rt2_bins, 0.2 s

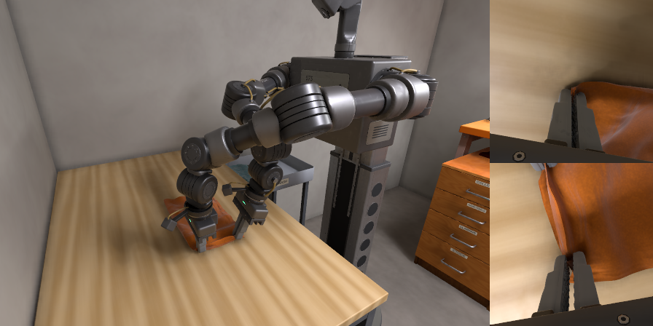R 502 101 816, 34 -14 -93, -4 -99 13, 7. L 617 101 814, -3 -14 -99, 0 -99 14, 3. Base. Camera 805 686 1320, -45 -80 -39, -87 49 0

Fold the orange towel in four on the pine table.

0 128 129 130 131 128 130 218 128 128 128 128 128 128 252 128 128 128
